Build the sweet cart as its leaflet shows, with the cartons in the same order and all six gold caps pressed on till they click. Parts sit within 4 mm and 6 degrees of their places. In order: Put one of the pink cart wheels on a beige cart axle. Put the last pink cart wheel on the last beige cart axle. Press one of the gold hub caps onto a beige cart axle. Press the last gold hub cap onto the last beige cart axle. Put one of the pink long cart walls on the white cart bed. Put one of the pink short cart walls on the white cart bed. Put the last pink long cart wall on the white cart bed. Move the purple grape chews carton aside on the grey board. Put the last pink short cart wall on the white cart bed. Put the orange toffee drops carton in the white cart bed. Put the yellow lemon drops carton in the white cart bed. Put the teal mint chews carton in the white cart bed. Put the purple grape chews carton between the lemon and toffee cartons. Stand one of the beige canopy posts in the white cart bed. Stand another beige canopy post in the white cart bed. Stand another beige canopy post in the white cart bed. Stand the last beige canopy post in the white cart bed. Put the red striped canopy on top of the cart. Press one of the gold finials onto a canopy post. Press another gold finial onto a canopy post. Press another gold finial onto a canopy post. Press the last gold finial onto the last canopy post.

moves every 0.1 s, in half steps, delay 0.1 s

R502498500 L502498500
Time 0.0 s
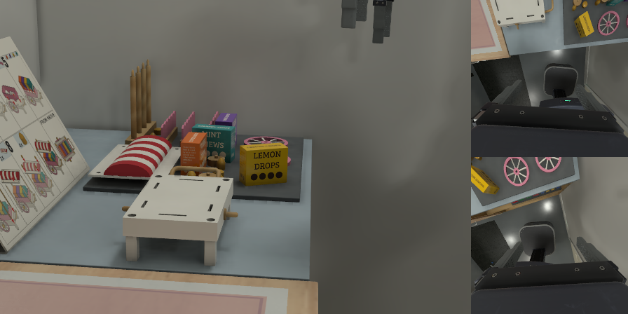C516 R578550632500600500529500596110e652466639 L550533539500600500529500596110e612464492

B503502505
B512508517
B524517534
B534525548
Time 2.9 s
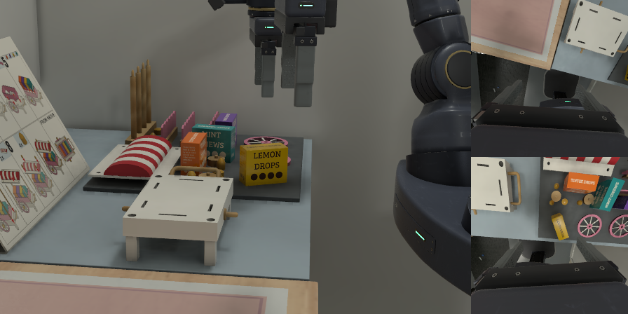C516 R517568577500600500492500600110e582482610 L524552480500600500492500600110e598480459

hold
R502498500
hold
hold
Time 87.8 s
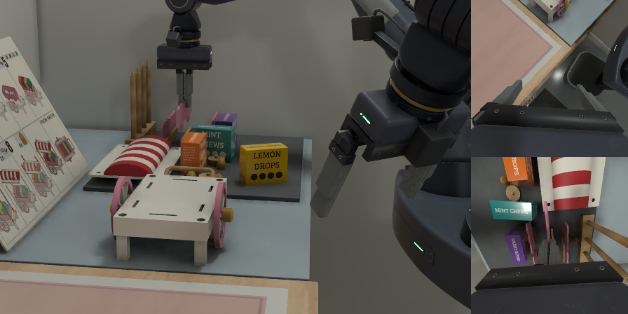C516 R476589638500600501400500510003e550509622 L539568429475589539584500554110e609486453

R495482385
R495486387500502500500
R496488389
R495488387
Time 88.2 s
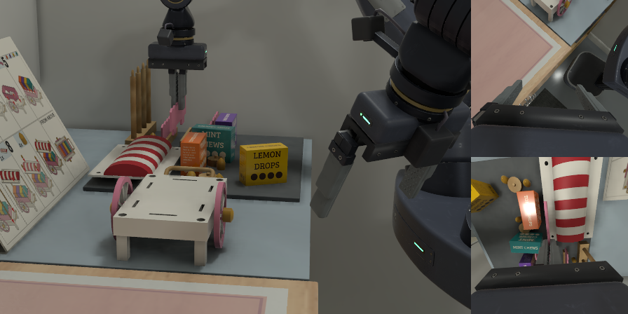C516 R475585613500600501401500511003e550504613 L539568429475589539584500554110e609486453

R495488385
R495490385
R495490387
R495490387
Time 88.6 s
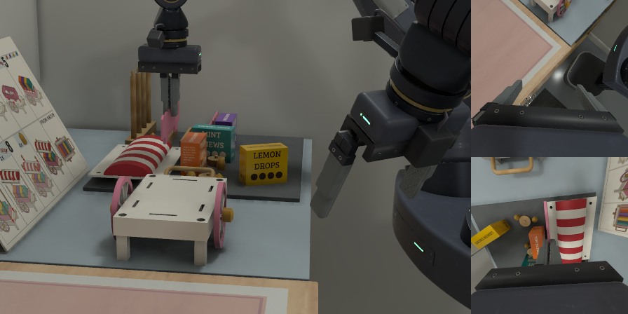C516 R474583592501600501401500511003e547503604 L539568429475589539584500554110e609486453

R496490389
R495492387
R495494387
R496496389
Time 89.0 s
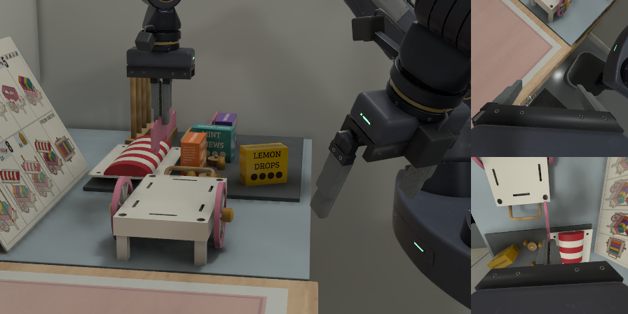C516 R472581564501600501401501511003e542505592 L539568429475589539584500554110e609486453

R495496387
R495500387 L502498502
R496504389
R495510400
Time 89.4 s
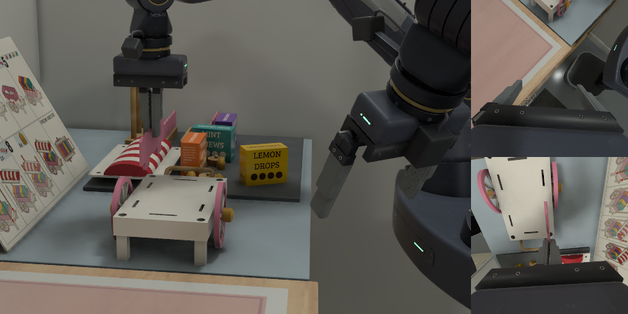C516 R470581539501600501401501511003e537510577 L539568429475589539584500554110e609486453

R497516424498502500500
R499522452
R501520480
R501514494
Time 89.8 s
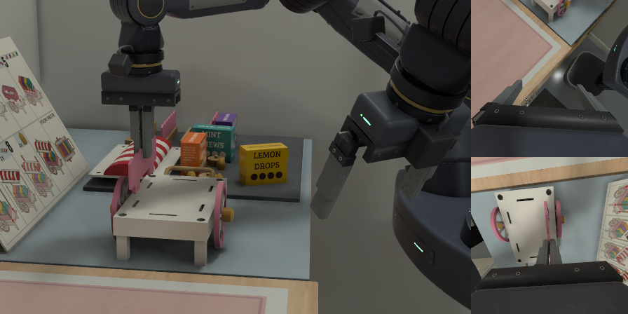C516 R469584522501600501401501512003e534518565 L539568429475589539584500554110e609486453

R500506502
hold
hold
hold
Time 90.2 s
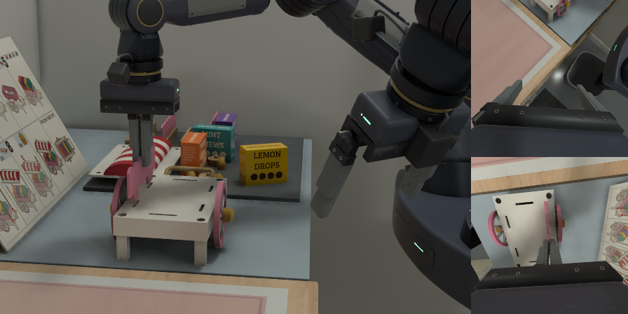C516 R469586520501600501401501512003e533519564 L539568429475588539584500554110e609486453

hold
hold
R505498505
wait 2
R500498502
hold
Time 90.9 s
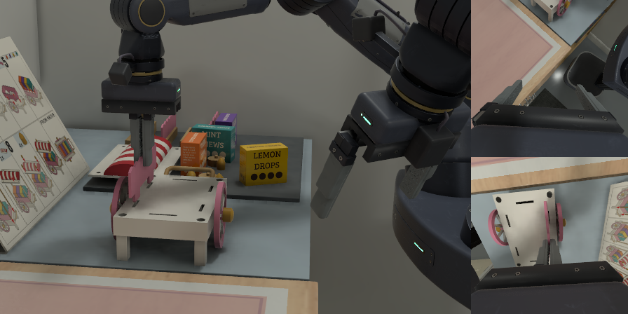C516 R470586521501600501401501512003e534519565 L539568429475588539584500554110e609486453

hold
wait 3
R502500502
R502502502
R500504502
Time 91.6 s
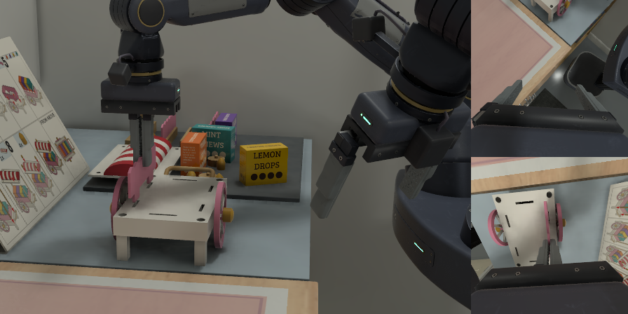C516 R469587521501600501401501512003e533519565 L539568429475588539584500554110e609486453

R500504502
R501506504
R503508504
R502508502
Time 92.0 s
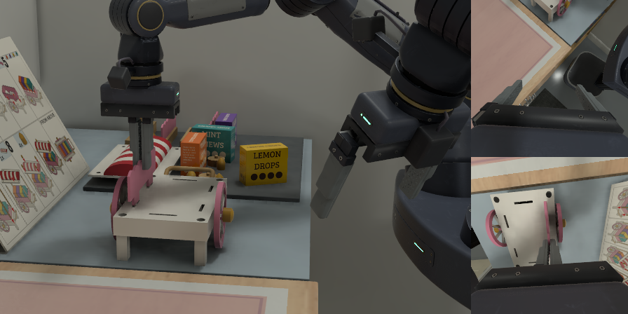C516 R469588521501600501401501512003e533519565 L539568429475588539584500554110e609486453

R502508502
R502510502
R502510502
R500508502
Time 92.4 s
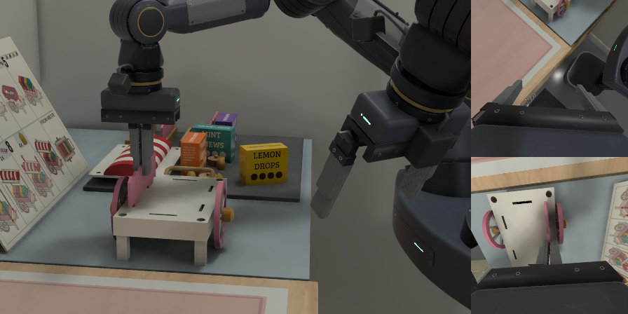C516 R469590521501600501401501512003e533520565 L539568429475588539584500554110e609486453

R500508502
R502506502
hold
hold
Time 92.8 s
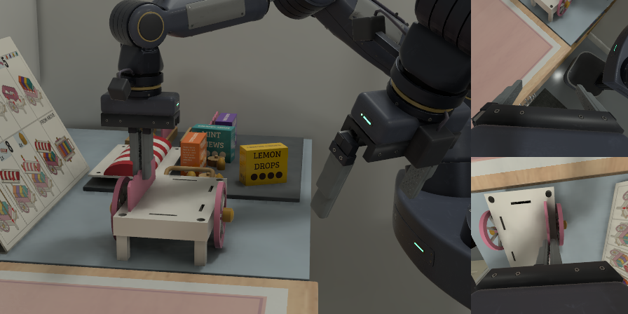C516 R469592521501600501401500512003e533520565 L539568429475588539584500554110e609486453

R502498502
hold
hold
hold
R502498502500500500510
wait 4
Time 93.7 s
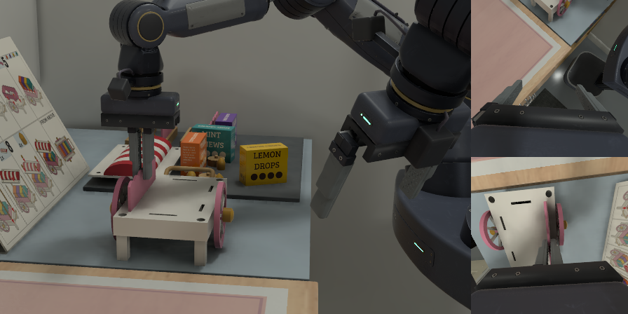C516 R469592521501600501401501512012e533520565 L539568429475588539584500554110e609486453

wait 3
R500496502 L502496502
R500488502e500490500 L502486502e498488498
R502474502e500472500 L502472502e498474498
R503458504e500460500 L502458502e498462498
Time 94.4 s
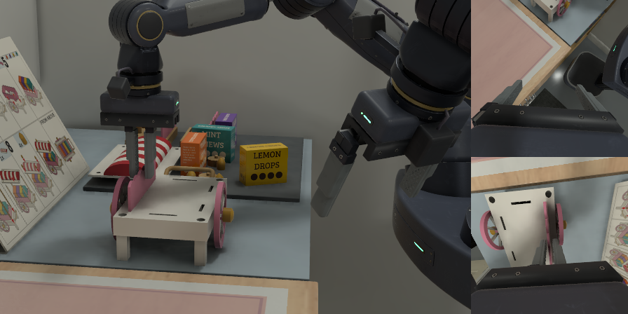C516 R469591521501600501401501512013e533520564 L539567429475588539584500554110e609485453

R502446502e500458500 L502448502e500458500
R502444502e500456500 L500444502e500456500
R502450502e500458500 L502448502e500456500
R502458502e500460498 L503458504e498460498
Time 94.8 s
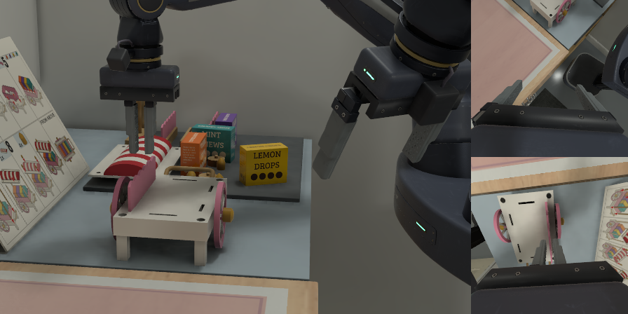C516 R469580521501600501401501512013e533510565 L539556429475588539584500554110e610476454

R500458502e500460498 L503458504e498460498
R502458502e500458500 L502456502e498458498
R503458504e498458500 L502456502e498458498
R503458504e498460500 L501458504e498458498
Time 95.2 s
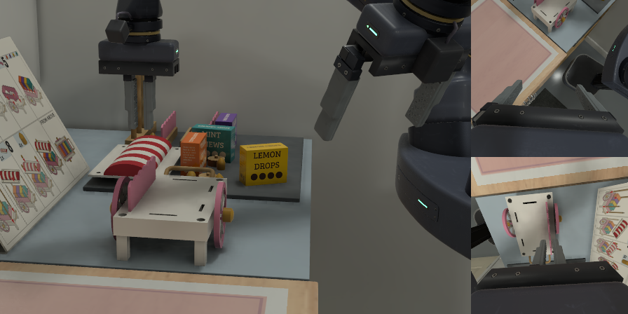C516 R469572521501600501401501512013e533501564 L539548429475588539584500554110e610467454

R500462502e498460500 L501464504e495460497
R502476502e498470500 L502476502e493468495
hold
hold
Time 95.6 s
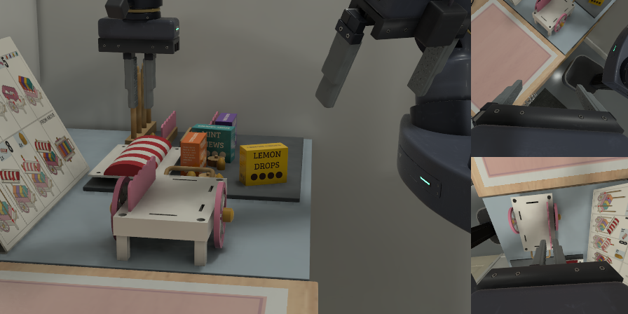C516 R469564521501600501401501512013e533492565 L539540429475589539584500554110e609458453

hold
hold
hold
R505488521500500500507
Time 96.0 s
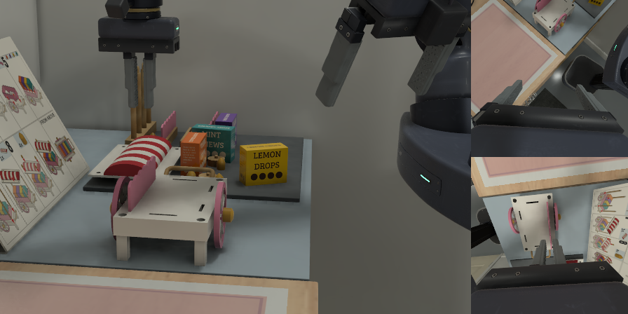C516 R469564521501600501401501512013e533492565 L539540429475588539584500554110e609458453

R509480545502500502500
R514482579504500501500
R517492601504500499500
R519498612504500499500
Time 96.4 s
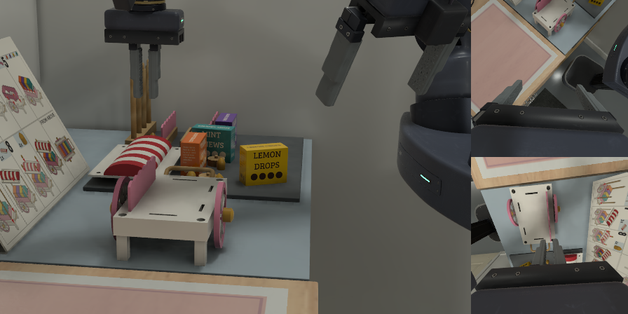C516 R471561530500600503401500511013e535486571 L539540429475588539584500554110e609458453

R519504614504498499500
R521506612506498499500
R521510612506500499500
R519510612504500499500
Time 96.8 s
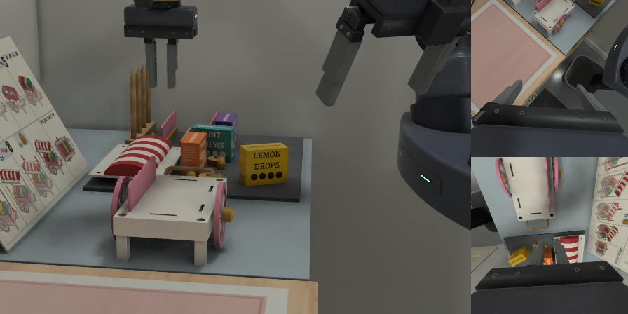C516 R474562554500600506401500511020e540479586 L539539429475588539584500554110e609458453

R520512616504500499500
R519512612506500499500
R519514612506500499500
R519514612506500499500
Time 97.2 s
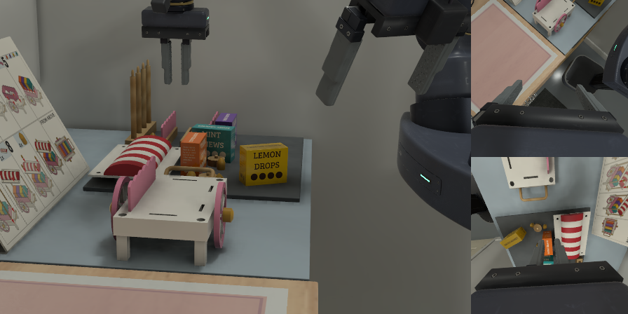C516 R478565578501600509401500511020e545475597 L539539429475588539584500554110e609458453

R521514614506500499500
R521516612
R519516612504500499500
R519518610506498499500
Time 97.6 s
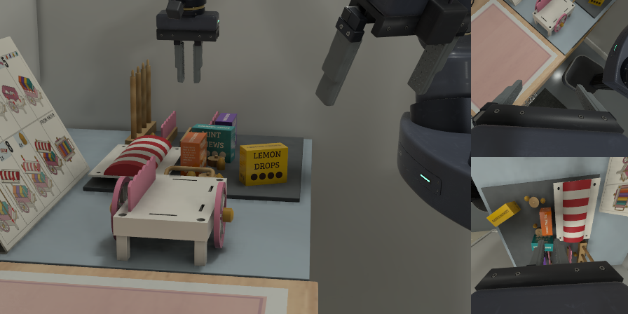C516 R482568600501599513401500510020e550474607 L539539429475588539584500554110e609458453

R519518610506498501500
R520520606506500501500
R518522608
R519526610506500499500
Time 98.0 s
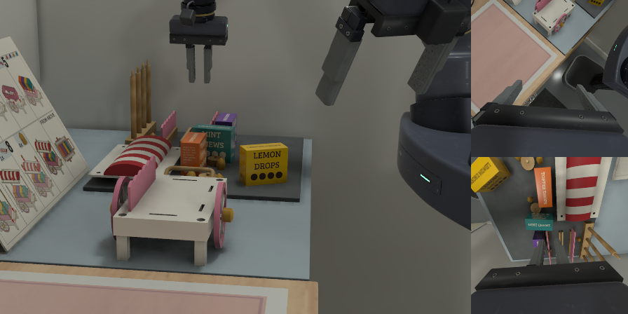C516 R486573626501599517400500510020e553475615 L539539429475589539584500554110e609458453

R518528607
R518534607506500501500
R518540605506500501500
R516548593
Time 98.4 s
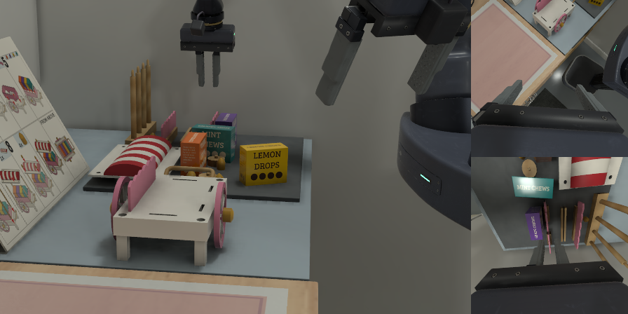C516 R489579647502598519400500510020e552479623 L539539429475589539584500554110e609458453

R514554577504498499500
R509546547
R506534523504500501500
R503516508
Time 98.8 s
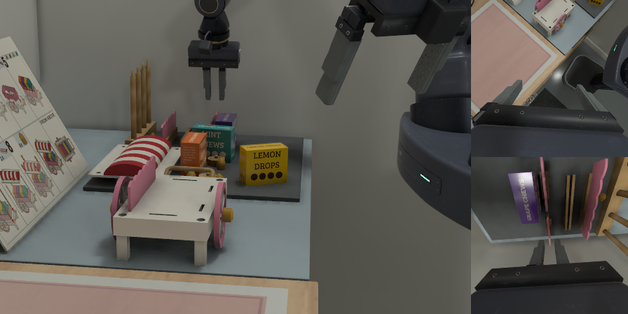C516 R492591667502597522400500509020e549487629 L539539429475589539584500554110e609458453

hold
hold
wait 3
R502498498
R501498496
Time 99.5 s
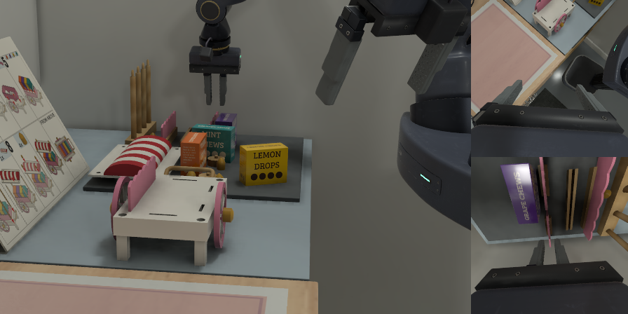C516 R492593668502597524400499509020e549488630 L539539429475589539584500554110e609458453

hold
hold
hold
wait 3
R502520500
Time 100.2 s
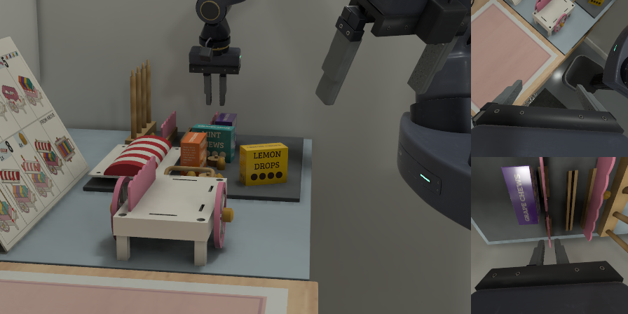C516 R492593667502597524400499509020e549488629 L539539429475589539584500554110e609458453

R502542500
R502548502
R502540502
R502524502
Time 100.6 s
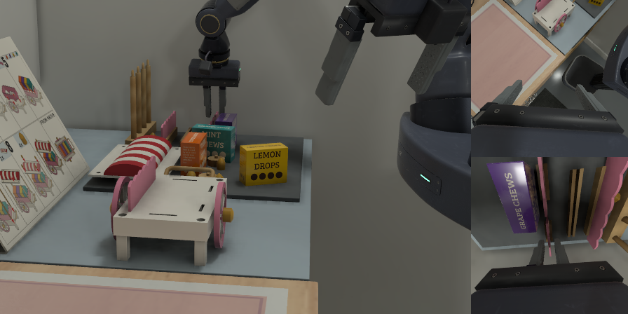C516 R492601667502597524400500509020e546492630 L539539429475589539584500554110e609458453

hold
R502498500
R504498499500500500480
R502498500
hold
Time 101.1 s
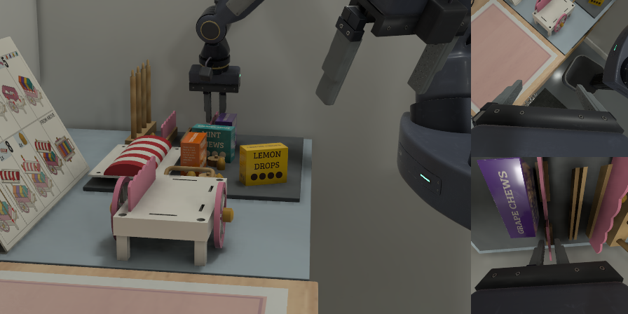C516 R492603667502597524400499509020e545494631 L539539429475589539584500554110e609458453

hold
hold
hold
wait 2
R502470500
